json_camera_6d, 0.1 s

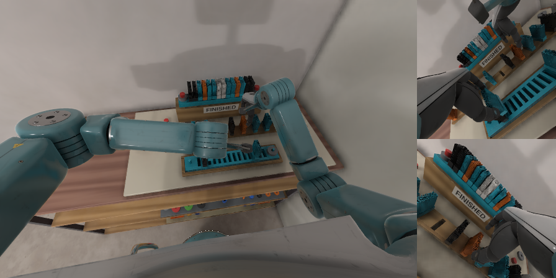R 149 -93 643, 0 57 82, -15 -81 56, 40, tips 15 9 125, 15 85 126, 6 43 74. L 4 26 538, 0 57 82, 15 81 -56, 29, tips 15 -16 124, 15 -76 125, 6 -45 63. Base. Camera 1370, 0 -57 -82
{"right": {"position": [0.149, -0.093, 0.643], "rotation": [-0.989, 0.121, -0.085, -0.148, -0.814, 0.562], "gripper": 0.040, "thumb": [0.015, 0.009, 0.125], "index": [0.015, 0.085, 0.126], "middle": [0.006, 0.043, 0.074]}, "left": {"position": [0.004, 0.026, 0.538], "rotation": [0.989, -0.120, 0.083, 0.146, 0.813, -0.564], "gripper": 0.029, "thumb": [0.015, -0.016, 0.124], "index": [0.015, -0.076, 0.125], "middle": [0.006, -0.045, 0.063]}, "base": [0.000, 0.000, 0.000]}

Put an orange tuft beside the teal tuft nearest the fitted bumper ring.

{"right": {"position": [0.149, -0.093, 0.643], "rotation": [-0.989, 0.121, -0.085, -0.148, -0.814, 0.562], "gripper": 0.039, "thumb": [0.015, 0.010, 0.125], "index": [0.015, 0.085, 0.126], "middle": [0.006, 0.043, 0.074]}, "left": {"position": [0.003, 0.040, 0.559], "rotation": [0.989, -0.120, 0.081, 0.145, 0.813, -0.564], "gripper": 0.014, "thumb": [0.016, -0.033, 0.122], "index": [0.017, -0.060, 0.122], "middle": [0.006, -0.045, 0.063]}, "base": [0.000, 0.000, 0.000]}
